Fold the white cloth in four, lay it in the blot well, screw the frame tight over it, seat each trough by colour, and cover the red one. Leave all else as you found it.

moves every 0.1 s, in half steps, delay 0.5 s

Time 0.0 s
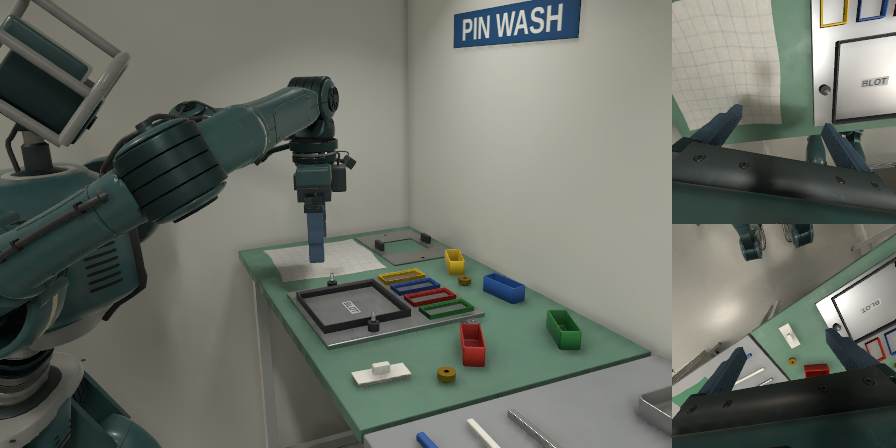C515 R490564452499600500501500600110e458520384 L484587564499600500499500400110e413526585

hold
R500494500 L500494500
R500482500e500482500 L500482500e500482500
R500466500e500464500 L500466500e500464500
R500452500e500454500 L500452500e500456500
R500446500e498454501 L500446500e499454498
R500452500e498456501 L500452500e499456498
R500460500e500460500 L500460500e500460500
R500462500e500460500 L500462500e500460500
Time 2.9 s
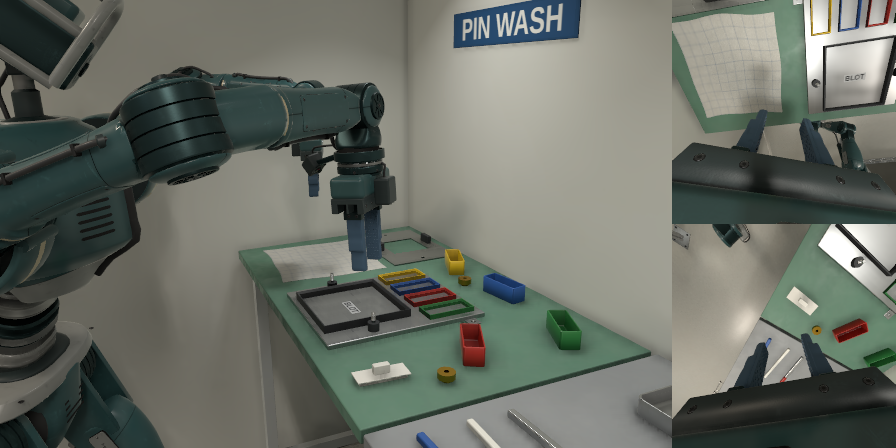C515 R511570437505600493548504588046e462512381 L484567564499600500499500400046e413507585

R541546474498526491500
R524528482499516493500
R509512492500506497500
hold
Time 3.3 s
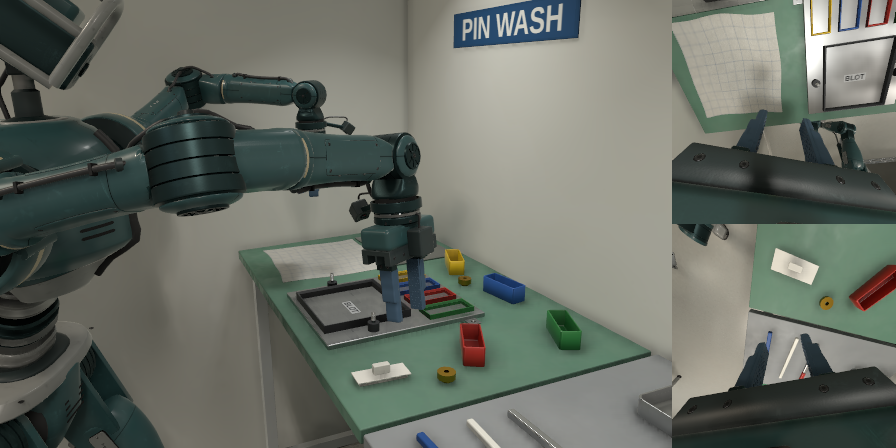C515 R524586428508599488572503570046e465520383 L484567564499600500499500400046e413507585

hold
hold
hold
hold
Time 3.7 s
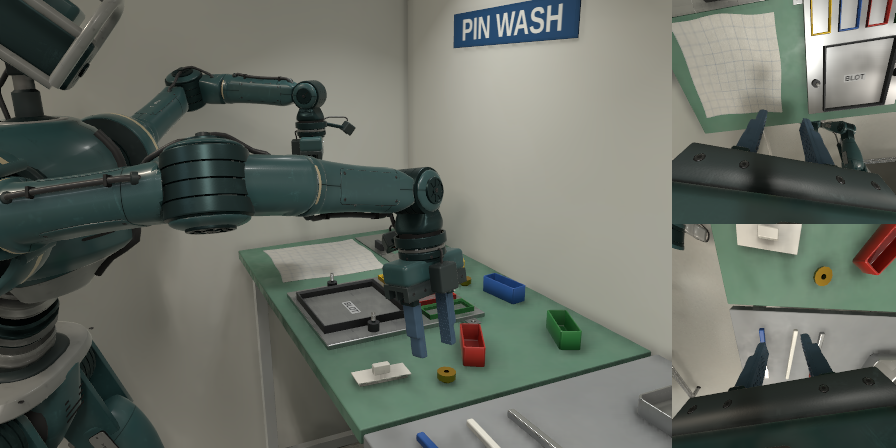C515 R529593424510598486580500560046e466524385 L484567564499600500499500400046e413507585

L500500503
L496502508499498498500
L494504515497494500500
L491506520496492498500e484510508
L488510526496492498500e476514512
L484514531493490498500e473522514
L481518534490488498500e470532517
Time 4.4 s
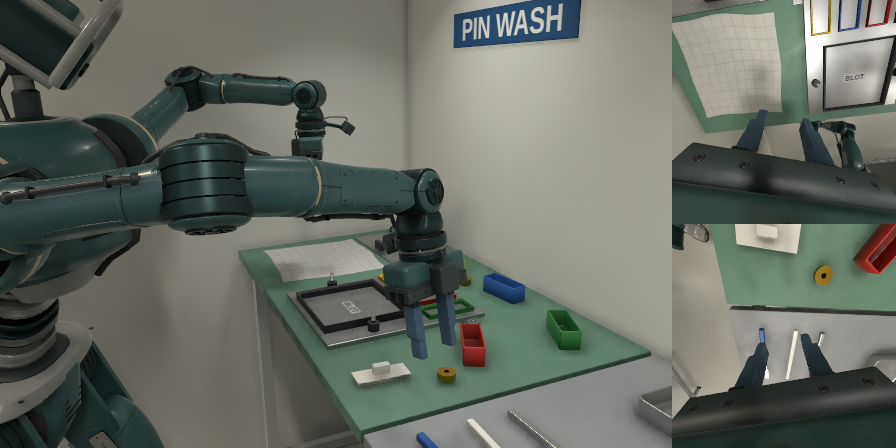C515 R529593424510598486580500560046e466524385 L484567564499600500499500400046e412507585

L480526532490488498500e468540518
L482532528489488499500e470546517
L482540522486488499500e474554516
L485548513483490498500e476564515
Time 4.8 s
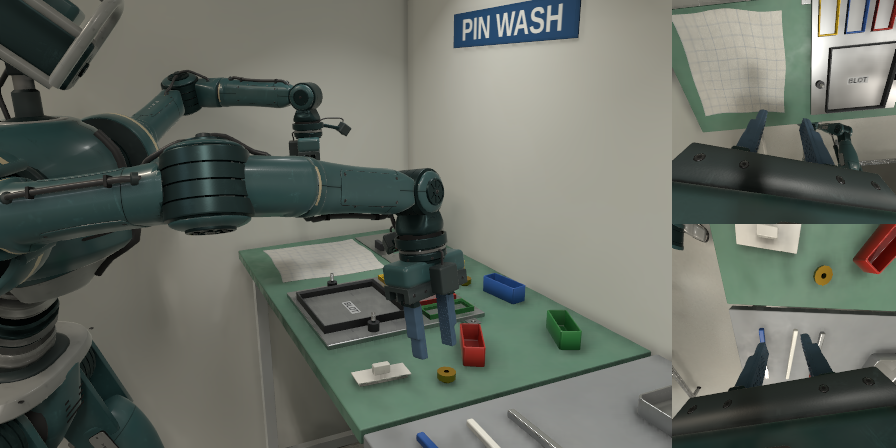C515 R529593424510598486580500560046e466524385 L482569569501600496505496400046e408511588

L489554499482494500500e483570511
L494560484480496501500e491574508
Re500498500 L503564469479500499500e501578502
L510564453479504499500e510582497
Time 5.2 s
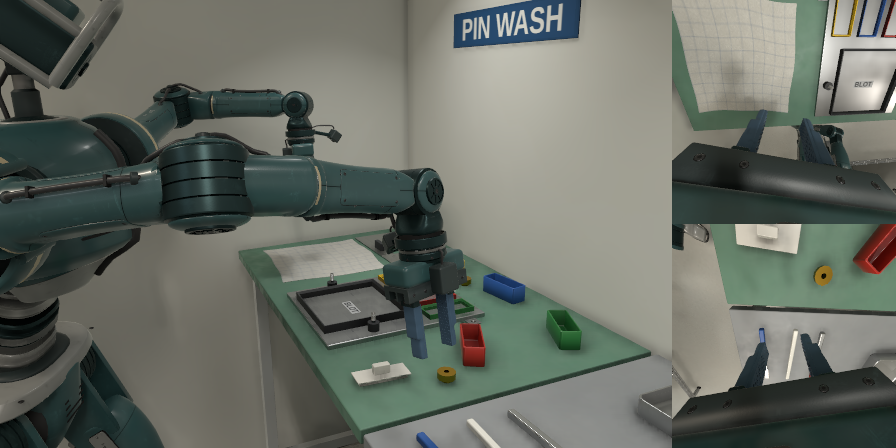C515 R529593424510598486580500560046e466524385 L478575575503599488514487402046e401521592

L521560434479508499500e528582490
L531554415479514499500e541576484
L537548400480520498500e553574477
L541538386483524496500e563568469
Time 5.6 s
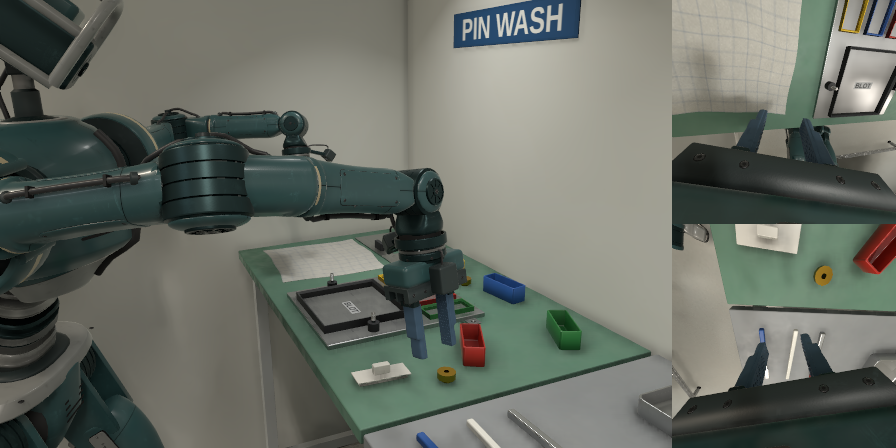C515 R529593424510598486580500560046e466524385 L476588573504596473518473406046e399538593

L540526376486526496500e573556463
L541514368491530495500e581544457
L537504363495534494500e589530450
L532498362499538493500e592514445
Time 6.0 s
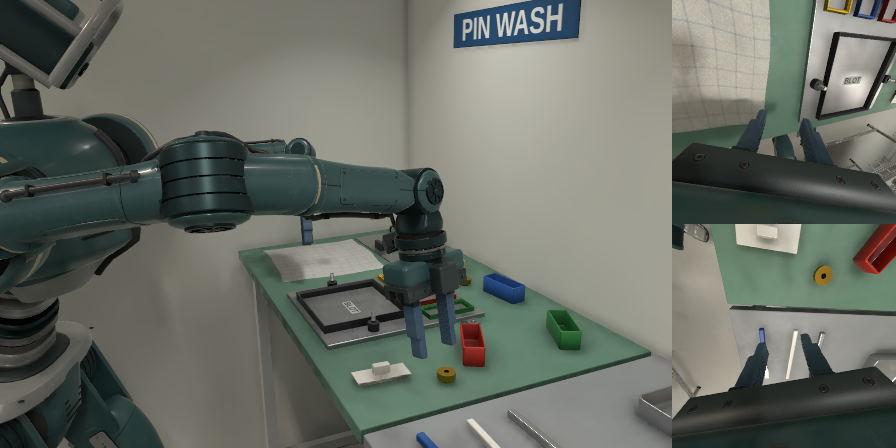C515 R529593424510598486580500560046e466524385 L481600557502591458510458410046e407555590

L523492367504538492500e592502442
L517484372508538491500e590490439
L510480383512538490500e584480436
L506478394515538487500e577468436
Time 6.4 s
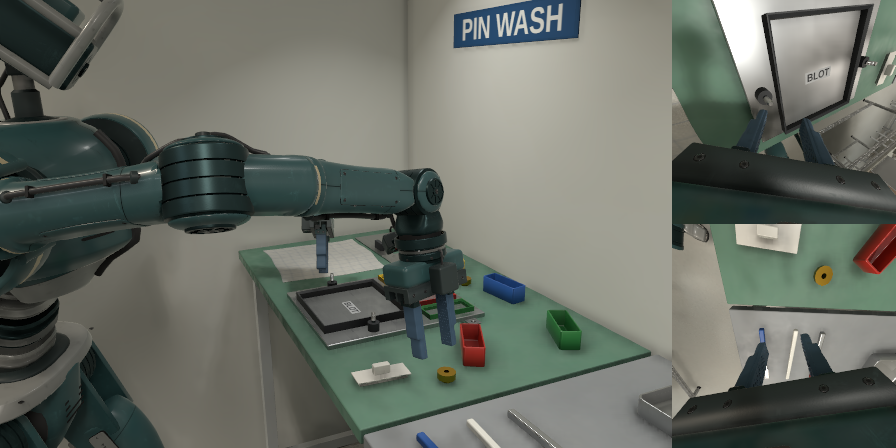C515 R529593424510598486580500560046e466524385 L490605530494587451489450414046e425565580

L505478408519534485500e570460437
R500500500 L502478421521532485500e560454440
L501480432521528485500e551452442
L501482445521526485500e544454443
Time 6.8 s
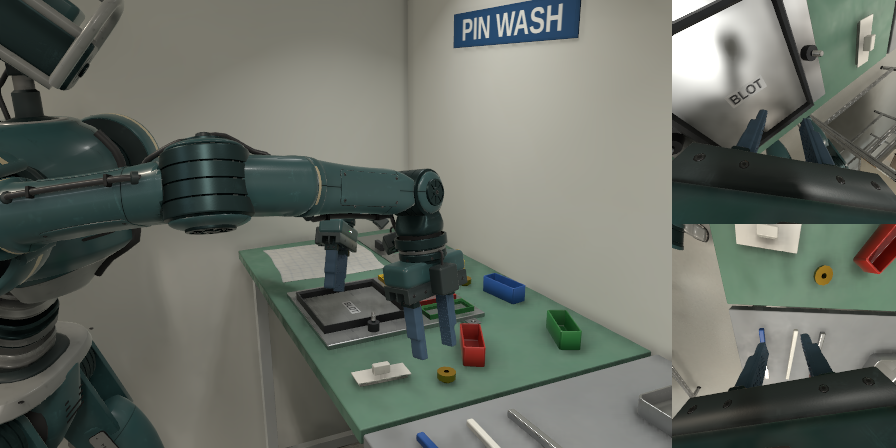C515 R529593424510598486580500560046e466524385 L494603504486589456465454418046e440565570

L502482455520522486500e535456451
L502484465517520486500e527458457
L501486473515516487500e519464466
L501488479514512489500e516468469
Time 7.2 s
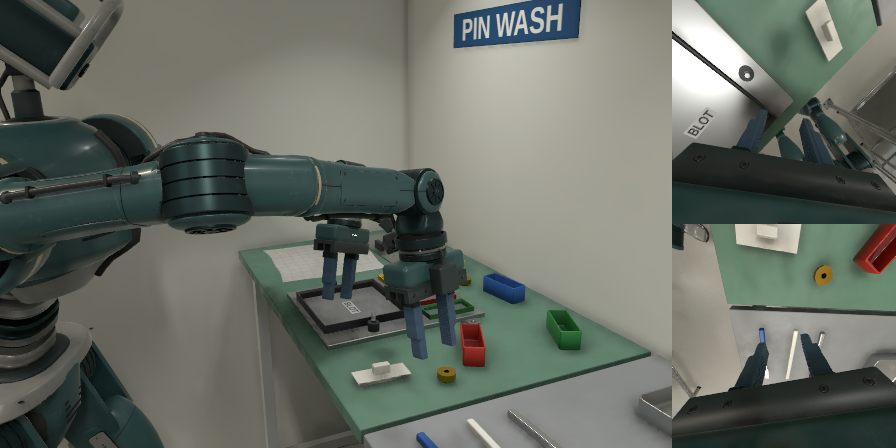C515 R529593424510598486580500560046e466524385 L495598482487596475437473427046e458554553

L503492485512510490500e511476475
L501496492509506495500e508484481
L496502498504502499500
hold
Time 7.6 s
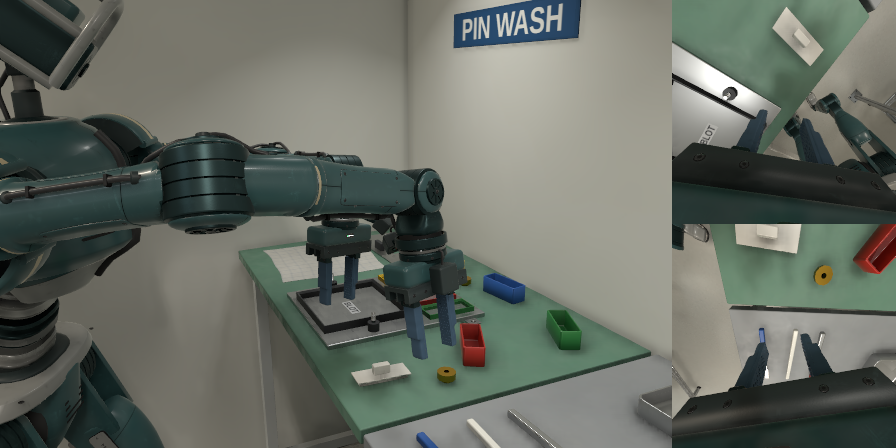C515 R529593424510598486580500560046e466524385 L496595472495599491424490436046e465545544

hold
hold
hold
B501500504
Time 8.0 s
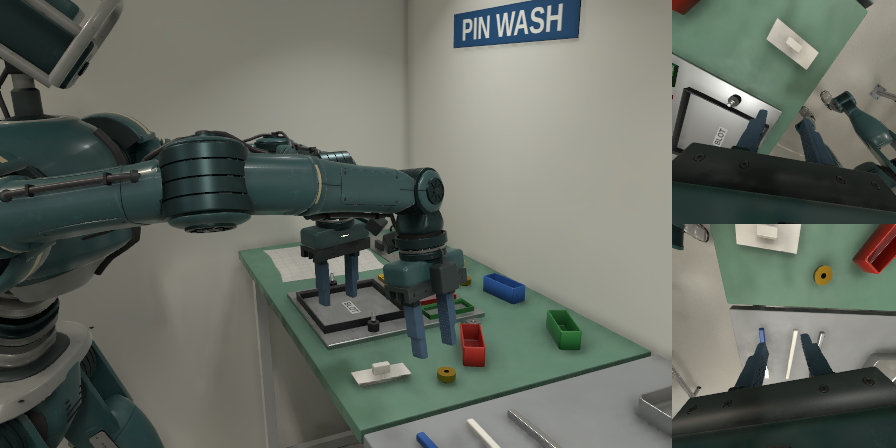C515 R529593424510598486580500560046e466524385 L496593470500600500420500440046e466541540

B503499511
B506499519
B509498528
B512498536
B514498544
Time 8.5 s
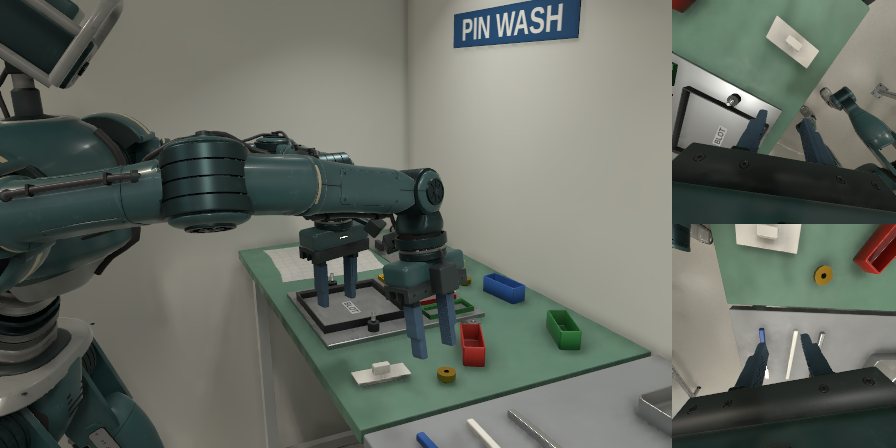C515 R529593425511598486580500560046e467524385 L496593470500600500420500440046e466541540

B516498550
B517497557
B519497563
B521497568
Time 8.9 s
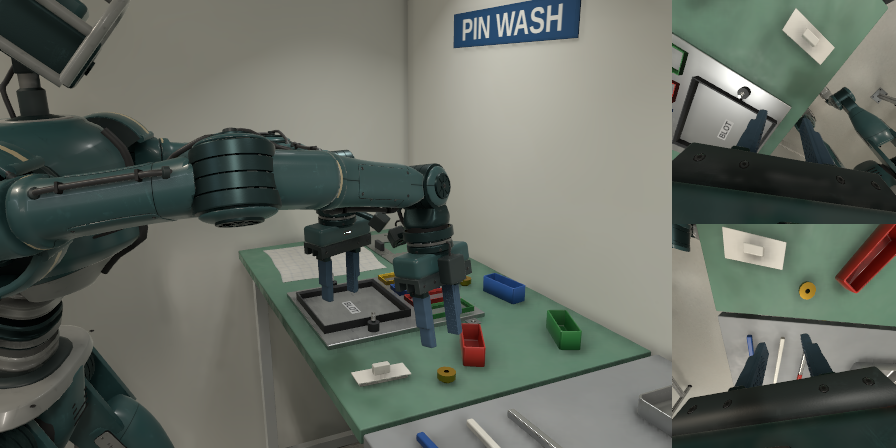C515 R535593436512598487575500566046e476524392 L498593479500600500425500434046e463541546

B523497572
B524497576
B525496579
B525496581
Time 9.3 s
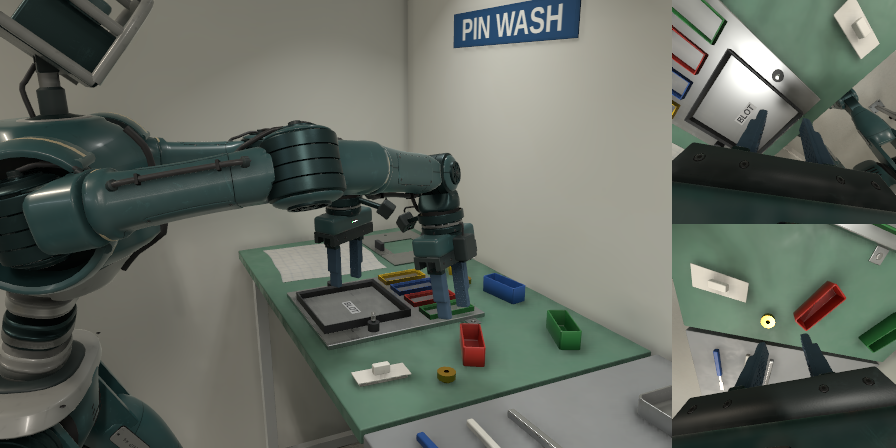C515 R544593462514598489562500578046e493524408 L500593498500600500438500422046e454541558

B526497582
B526497582
B525497581
B525497580
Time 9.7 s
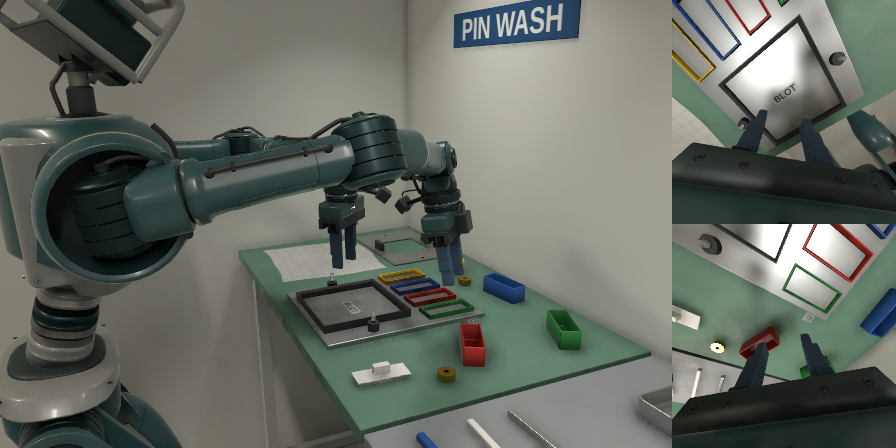C515 R550593494515598492546500589046e508524427 L499594520500600500454500411046e444541568

B524497577
B523496574
B522497570
B520497565
